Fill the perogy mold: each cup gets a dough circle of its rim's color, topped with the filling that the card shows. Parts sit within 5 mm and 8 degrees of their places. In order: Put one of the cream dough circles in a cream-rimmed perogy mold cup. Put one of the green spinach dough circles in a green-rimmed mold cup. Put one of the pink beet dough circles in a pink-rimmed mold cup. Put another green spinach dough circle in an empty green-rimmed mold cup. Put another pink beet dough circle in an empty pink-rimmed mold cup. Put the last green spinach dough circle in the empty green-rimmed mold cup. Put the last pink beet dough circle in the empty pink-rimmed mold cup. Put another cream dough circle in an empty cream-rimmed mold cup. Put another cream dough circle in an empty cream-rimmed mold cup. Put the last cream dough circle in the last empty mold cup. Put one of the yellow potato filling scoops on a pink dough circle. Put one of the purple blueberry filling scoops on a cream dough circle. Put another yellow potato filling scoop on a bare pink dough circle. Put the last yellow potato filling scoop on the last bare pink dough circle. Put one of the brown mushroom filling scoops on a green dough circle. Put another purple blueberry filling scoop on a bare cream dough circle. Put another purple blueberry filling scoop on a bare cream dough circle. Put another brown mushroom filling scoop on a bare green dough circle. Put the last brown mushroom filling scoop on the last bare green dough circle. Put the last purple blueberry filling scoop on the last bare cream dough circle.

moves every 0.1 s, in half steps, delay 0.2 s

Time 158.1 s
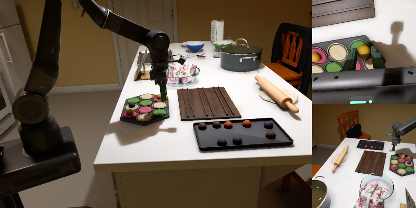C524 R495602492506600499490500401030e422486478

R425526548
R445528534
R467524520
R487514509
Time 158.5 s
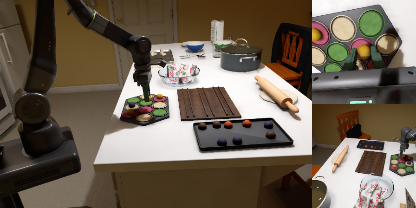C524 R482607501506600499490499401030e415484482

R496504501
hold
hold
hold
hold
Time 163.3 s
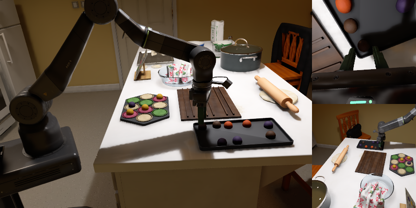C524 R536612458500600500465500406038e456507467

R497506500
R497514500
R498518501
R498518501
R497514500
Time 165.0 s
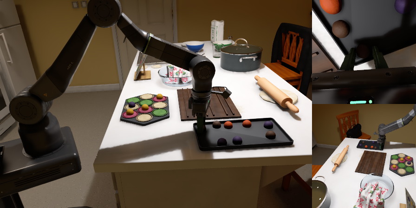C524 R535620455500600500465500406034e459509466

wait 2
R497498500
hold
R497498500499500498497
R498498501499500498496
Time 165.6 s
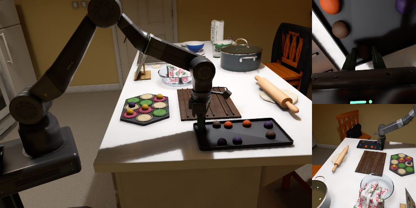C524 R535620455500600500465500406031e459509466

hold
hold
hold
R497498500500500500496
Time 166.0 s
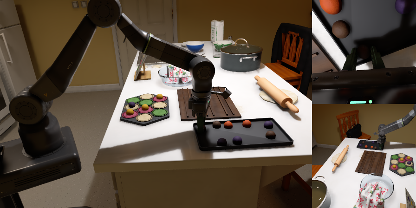C524 R535620455500600500465500406029e459509466

R497498500500500500509
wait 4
R497498503500500500496
R497498503500500500509
hold
R497498500
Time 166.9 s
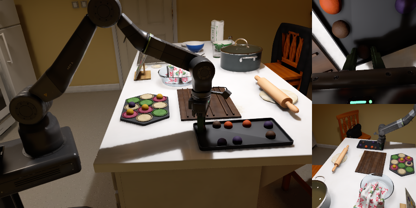C524 R535620455500600500465500406029e459509466

R497498500500500500497
R497498500500500500509
R499498498502500499509
R499498498502500499509
hold
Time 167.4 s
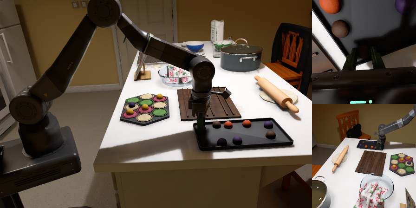C524 R534620455500600500465500406030e458509466

hold
hold
R498498501500500500509
hold
hold
R496498501
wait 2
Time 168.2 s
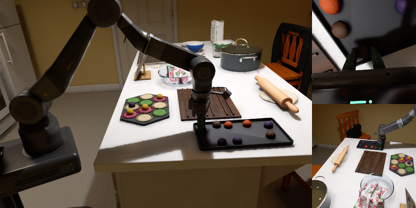C524 R534620454500600500465500406030e458509465

hold
R498476501
R495452504
R477434522
R455432546
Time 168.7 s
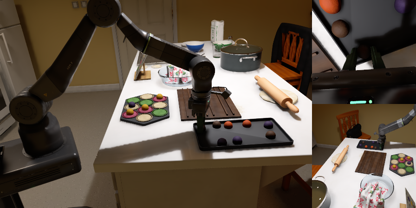C524 R535617455500600500465501406030e456507465

R440442565
R432458574
R427472578
R426480579
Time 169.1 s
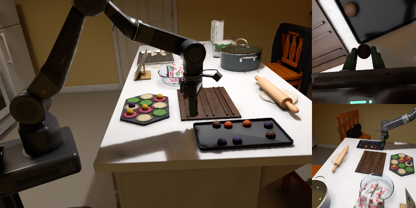C524 R525604465501600500465500406030e443496470

R426484579
R426488579
R426492579
R426494579
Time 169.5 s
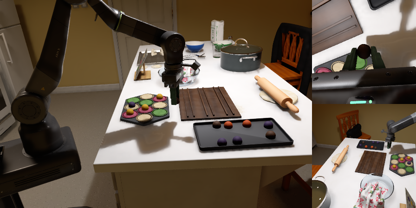C524 R507600485500600500465500406030e430489476

R426498579
R426500579
R424504578
R424506578500498500500
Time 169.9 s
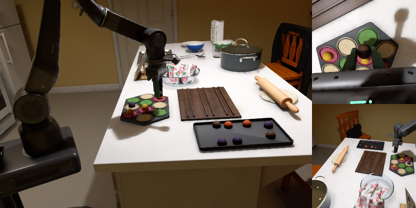C524 R490600502500600500465500406030e419485481

R426510579
R427516578
R433522573
R438528563
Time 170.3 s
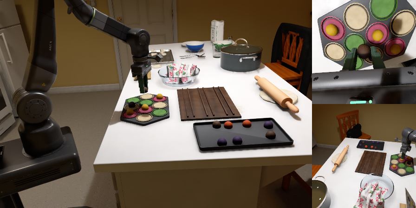C524 R476602517501600500466500406030e411484487

R457530545
R474526528
R489516512
hold
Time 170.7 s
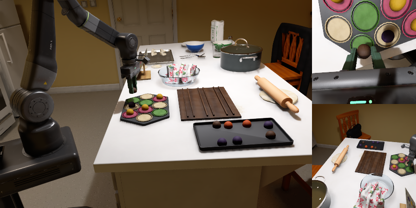C524 R465608529500600500466500406030e410485493

hold
hold
hold
hold
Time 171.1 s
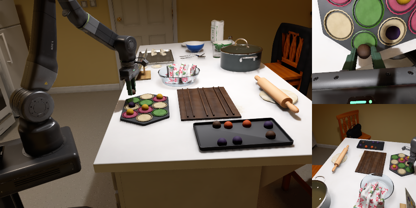C524 R464609530500600500466500406030e410485493

hold
R500498497
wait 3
R499516498
R500534497
R500536497
R499526498500500500512
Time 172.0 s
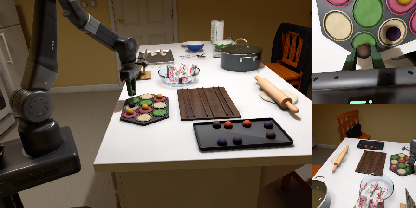C524 R464613530500600500466500406030e412487495

R499514498
R499506498
hold
hold
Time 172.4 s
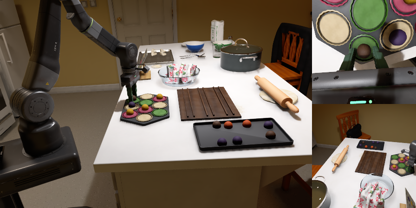C524 R464617530500600500466500406042e414488497

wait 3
R499476498
R503454495500502500500
R522446468500512500500
R546450440500522500500
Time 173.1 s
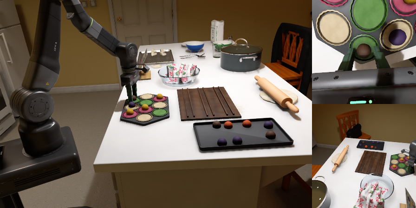C524 R465614530500600500466500406042e411486495

R561462424500524500500
R566474417500524500500
R566484414500526500500
R568488416500526500500
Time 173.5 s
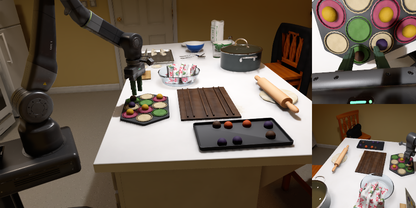C524 R475604517500600500452500412042e414484486

R568490416499524498500
R568492416499524498500
R568494416499526498500
R566496414498526501500
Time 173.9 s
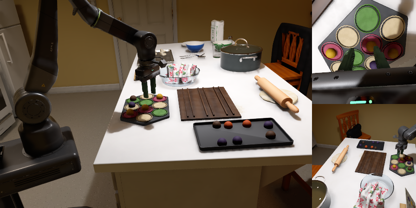C524 R490602499500600500436500423042e421486480

R566498414500524500500
R566500414499524498500
R568500416499526498500
R566502417499526498500
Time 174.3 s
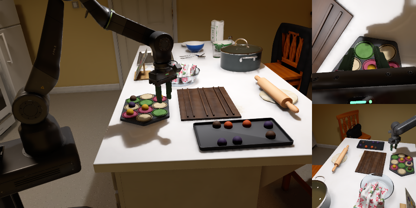C524 R508601478500600500421500438042e432490474

R566504417499526498500
R566504417499524498500
R566508417500524500500
R566510417500526500500
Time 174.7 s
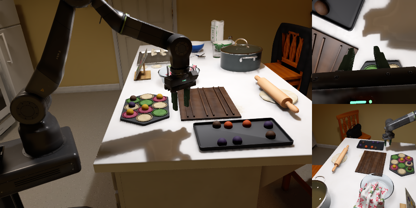C524 R523602460500600500411500455042e443496467

R566512417499526498500
R564516418499522498500
R561522424499514498500
R555526432
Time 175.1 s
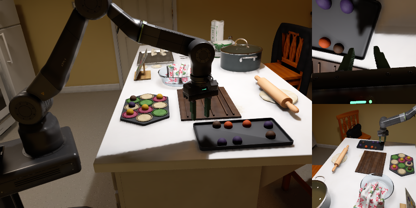C524 R538605442500600500404500472042e456507459

R538528452
R521526472
R508514488
hold
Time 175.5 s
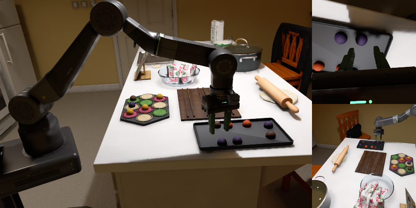C524 R547612431500600500403500474042e465517454

hold
hold
hold
hold
hold
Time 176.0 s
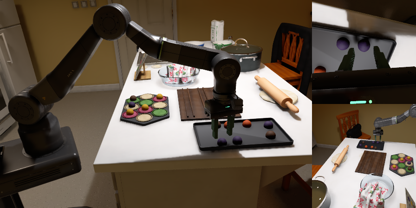C524 R548612430500600500403500474042e465517453

R495496504
hold
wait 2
R500516500
R500534500500500500497
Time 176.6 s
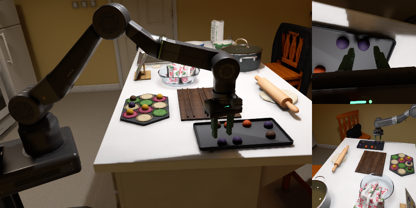C524 R548612431500600500403500474042e465517454

R499536498
R497524500
R497514500
R498506501500500500497
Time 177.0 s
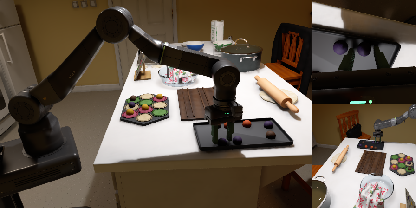C524 R548619430500600500403500474039e467520453

hold
R498498501500500500497
hold
R496498501500500500497
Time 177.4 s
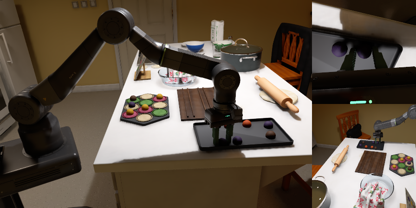C524 R548620430500600500403500474033e468520453

hold
R498498501
hold
hold
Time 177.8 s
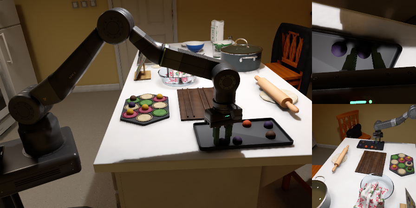C524 R548620430500600500403500474031e468520453

hold
R497476500
R493452504
R476434518
R455432536
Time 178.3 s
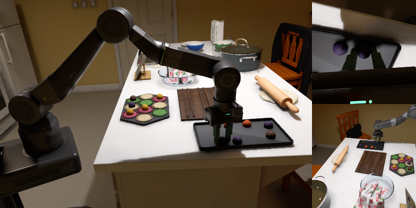C524 R548615430500600500403500474030e466518453

R435442550
R423458558
R420472563
R418480565
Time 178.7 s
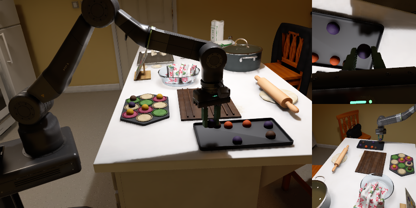C524 R535603440500600500403500474030e454504458

R417484563
R416488564
R417494566
R417498566
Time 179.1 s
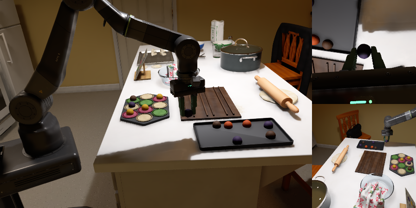C524 R515600456500600500403500474030e439493464

R416500564
R416502564
R417508563
R420514563
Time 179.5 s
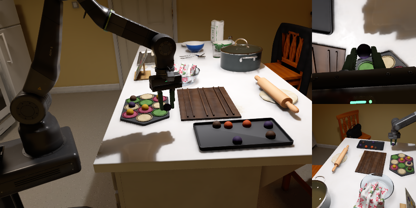C524 R499601468500600500403500474030e425486469

R424522559
R431526551
R450528537
R471526522
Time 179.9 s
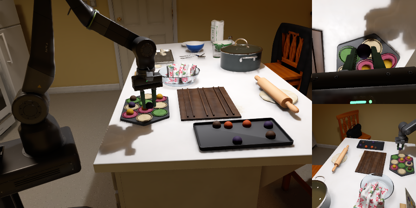C524 R481606482500600500403500474030e416483473

R488516508
R496506501
hold
hold
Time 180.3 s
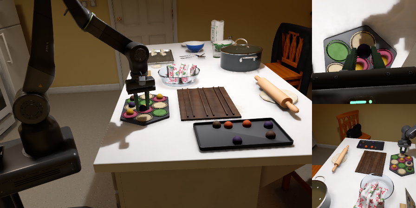C524 R479609484500600500403500474030e416483475

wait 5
R502516499
R503532500
R503534500
R500526500500500500511
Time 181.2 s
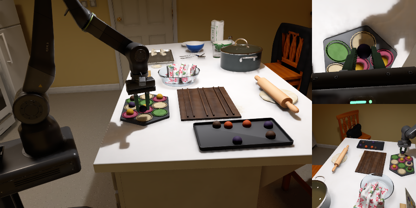C524 R479612483500600500403500474030e420484476

R499516498
R497506500
R497502500
hold
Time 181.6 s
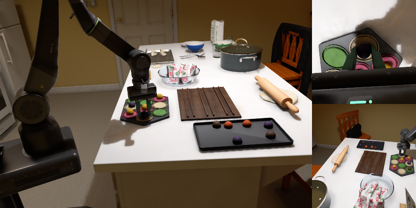C524 R480617484499600500403499474031e423486477

hold
hold
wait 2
R499478498
R503456497
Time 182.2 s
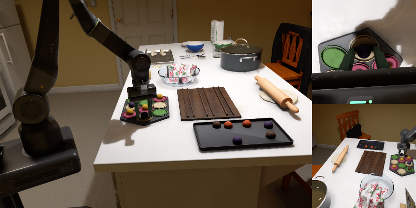C524 R480617484499600500403499474041e423486477

R524444482
R551446464
R570458453
R579472448
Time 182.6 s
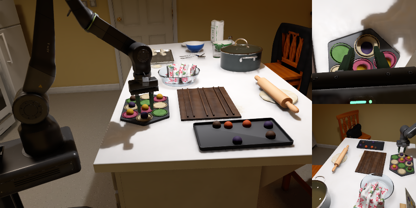C524 R485606480500600500403500474041e419484474

R581482444
R581488444
R582492445
R582494445
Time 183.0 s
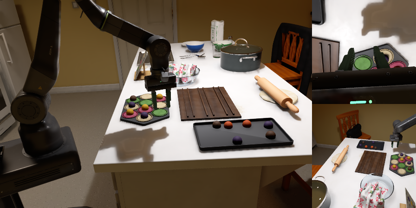C524 R504602468499600500403499474041e430488470

R582496445
R581498444500500497500
R581500444
R582502445
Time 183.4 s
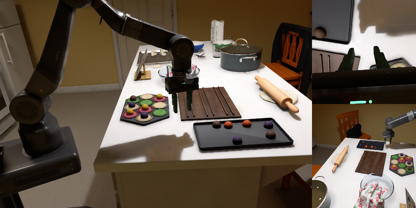C524 R522601456499600500403500474041e443496465

R582506445
R581510447
R581514447
R579518448
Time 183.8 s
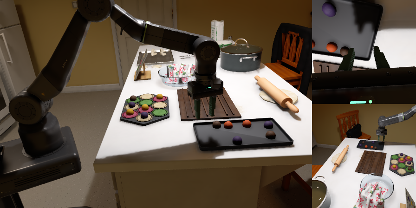C524 R541603444500600500403500474041e457508460

R573524450
R564528458
R545530469
R525526484
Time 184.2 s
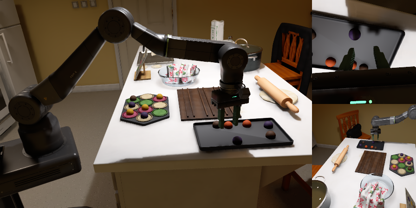C524 R559609433500600500403500474041e471524455

R509514492
hold
hold
hold
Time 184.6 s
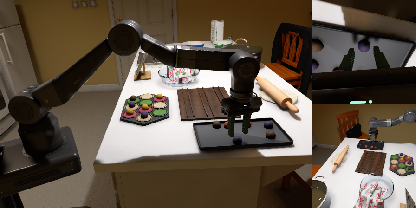C524 R561612431500600500403500474041e474530453

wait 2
R497496503
hold
R497496503
hold
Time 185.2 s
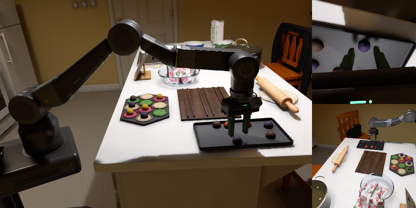C524 R561612431500600500403500474041e474530454

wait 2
R498516501
R498534501500500500497
R498536501
R497526500
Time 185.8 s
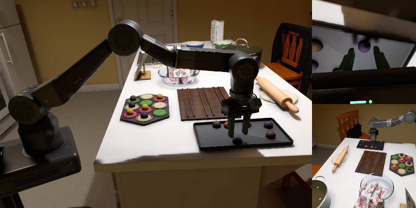C524 R561616431500600500403500474041e475531454

R496514501500500500497
R496504501
R498500501499500498497
hold
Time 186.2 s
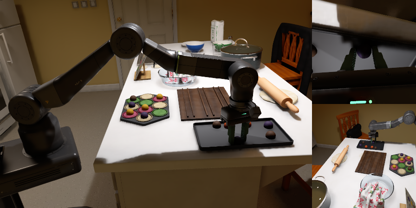C524 R561620431500600500403500474032e475533453

R498498501500500500497
hold
hold
hold
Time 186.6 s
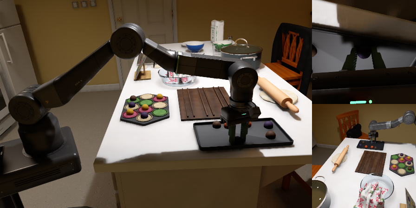C524 R561620431500600500403500474030e476533454

hold
R497474500
R494450505
R477434525
R458432549
R445442568
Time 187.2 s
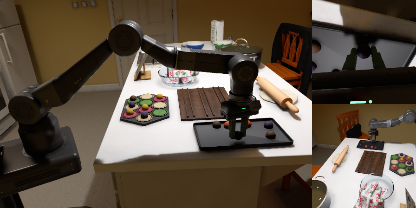C524 R559612433500600500403500474030e472527455

R437458577
R434472583
R432478584
R430484584
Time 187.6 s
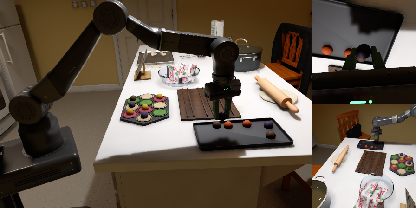C524 R545601452500600500403500474030e460511463

R430488584
R431492585
R431494585
R430496584
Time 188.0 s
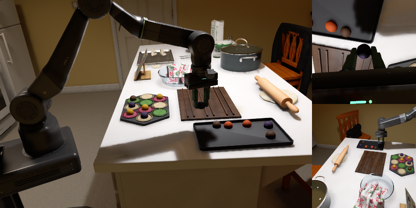C524 R532600468500600500403500474030e448500471

R431498583
R432502584
R432506584
R432512584
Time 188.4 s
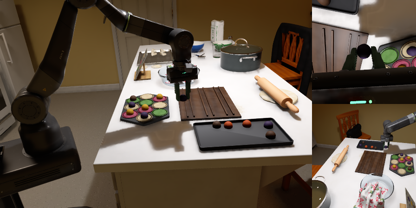C524 R517600486500600500403500474030e437494478

R433516581
R436522576
R444526569
R458528549
